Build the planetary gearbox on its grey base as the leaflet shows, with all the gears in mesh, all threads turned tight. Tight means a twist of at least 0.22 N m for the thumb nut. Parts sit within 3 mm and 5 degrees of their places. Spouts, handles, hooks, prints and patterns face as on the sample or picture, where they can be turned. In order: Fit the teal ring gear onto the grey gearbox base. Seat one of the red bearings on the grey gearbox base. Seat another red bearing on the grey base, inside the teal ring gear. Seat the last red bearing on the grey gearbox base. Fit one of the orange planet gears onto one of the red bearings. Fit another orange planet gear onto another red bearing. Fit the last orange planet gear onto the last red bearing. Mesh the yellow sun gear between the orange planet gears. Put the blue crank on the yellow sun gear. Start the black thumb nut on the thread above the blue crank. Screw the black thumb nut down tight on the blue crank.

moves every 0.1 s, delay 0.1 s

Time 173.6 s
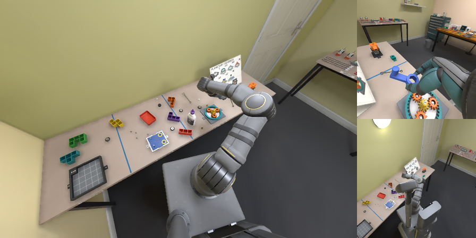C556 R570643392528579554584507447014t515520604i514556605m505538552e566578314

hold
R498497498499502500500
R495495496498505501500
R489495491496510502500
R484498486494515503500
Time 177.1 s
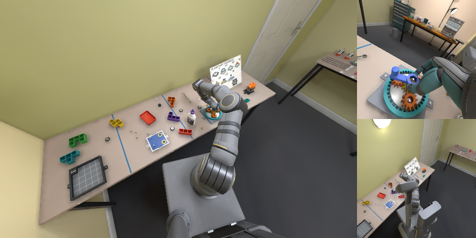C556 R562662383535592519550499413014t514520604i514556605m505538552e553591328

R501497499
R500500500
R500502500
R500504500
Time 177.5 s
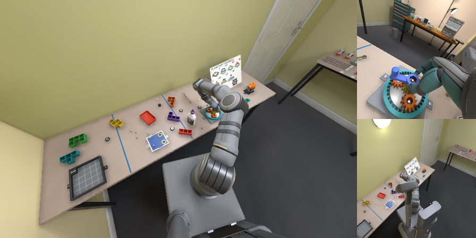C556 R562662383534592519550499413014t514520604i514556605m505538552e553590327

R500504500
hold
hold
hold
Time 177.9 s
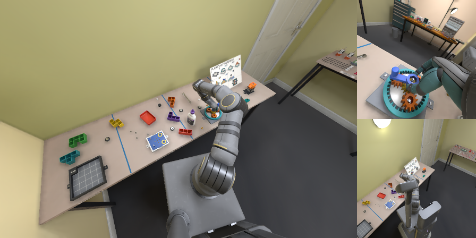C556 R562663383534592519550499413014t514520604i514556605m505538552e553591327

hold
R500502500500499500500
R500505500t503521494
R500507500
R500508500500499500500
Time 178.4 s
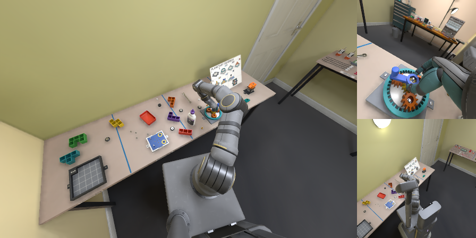C556 R562664383534592519551499414014t514520604i514556605m505538552e553591328

hold
hold
hold
hold
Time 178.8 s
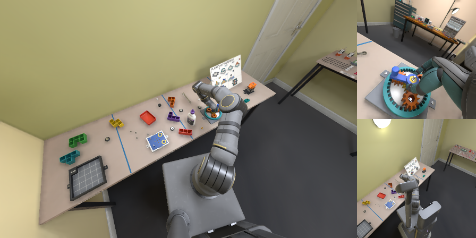C556 R562666383534592519551499414014t514520604i514556605m505538552e553592328

Rt502517496i501485495
Rt501506499i500495499
Rt500499500i500501500
Rt500499500
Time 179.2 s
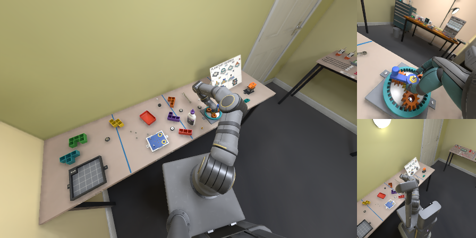C556 R562666383534592519551499414015t515519604i514557605m505538552e553592328

Rt500498500i501501500
Rt500498500i500502500
Rt500497500i500503500
Ri500502500
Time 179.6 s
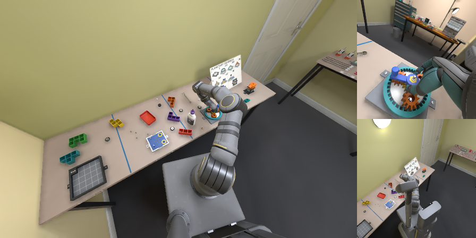C556 R562666383534592519551499414020t514516605i514560606m505538552e553592328

Rt500499500m500499504
Rt499500500i499501500m500498506
R501499500t499501500m500499507
R500494500i499501500m500500505
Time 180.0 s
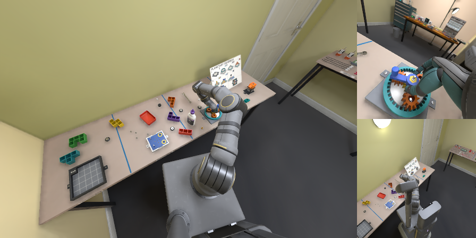C556 R562666383534592519551499414021t514515605i514561606m505536557e553592328

R500488500t499501500m500500504
R500476500
R500466500
R500459500m500500501
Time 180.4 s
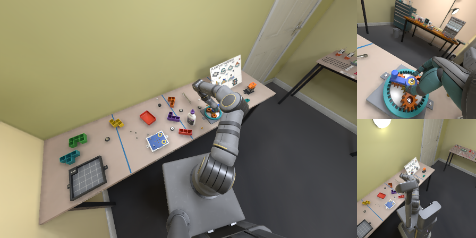C556 R562660383534592519551499414020t513516605i513562606m505536562e553589327

R500458500
R500464500
R500473500e495483494
R500484500
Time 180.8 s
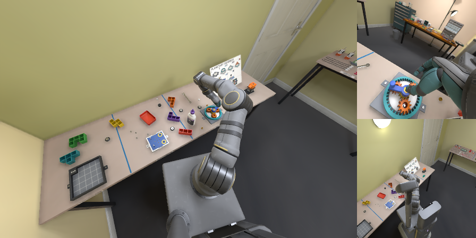C556 R562648383534592519551499414020t513516605i513562606m505536562e553582324

hold
hold
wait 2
Rt500499500i500502500m500500501
Rt500494501i501509501m499501510
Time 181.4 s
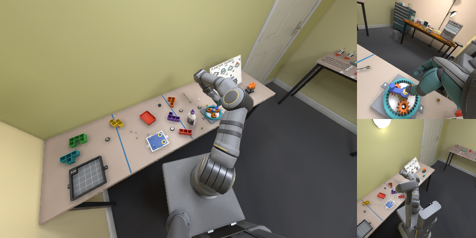C556 R562646383534592519551499414020t513516605i513562606m505536562e552581324

Rt500484501i503516501m499508527
Rt500478499i505522499m499532539
Rt500479498i505518498m500550531
Ri504511498m501539516
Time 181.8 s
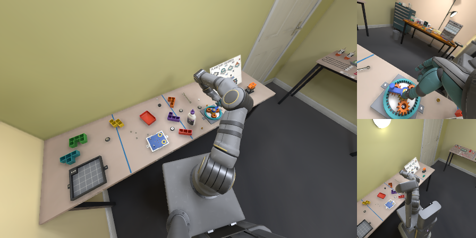C556 R562646383534592519551499414066t513496605i518585606m504563603e552581324

Rm501525502
Rm501511499
hold
Rm500503500
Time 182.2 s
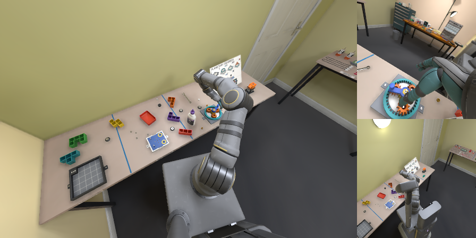C556 R562646383534592519551499414080t513489603i520589604m505589605e552581324

hold
R500500500500499501500
R499501503500495501500
R496502508500488501500e495494498
R491504514499479501500e490490498
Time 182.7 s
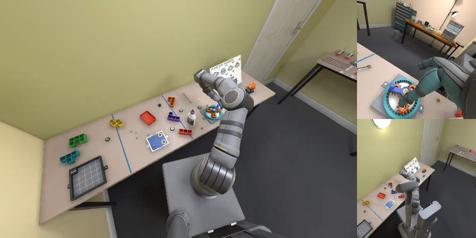C556 R562646384532592521555499417080t513489603i520589604m505590605e552580324

R486506520498468501500e486485496
R482508524496458501500e483480494
R478509527494448500500e480476491
R473508526490439498500e478472488
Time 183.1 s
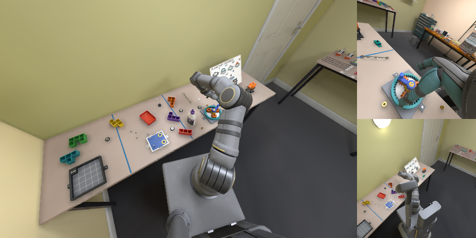C556 R556649391521593529585497447080t513489603i520589604m505590605e546575322

R468507523486432496500e476470484
R464505518484426493500e474468480
R460501514485424490500e473467476
R454493511490424489500e473467472
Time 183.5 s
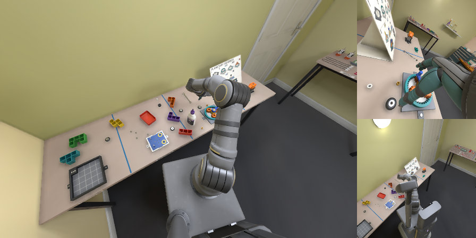C556 R546651398507597524599490513080t513489603i520589604m505590605e541568319

R442480512498427491500e474468468
R426466513507432497500e475470466
R408453510512437505500e476473464
R394445499512443513500e479476464
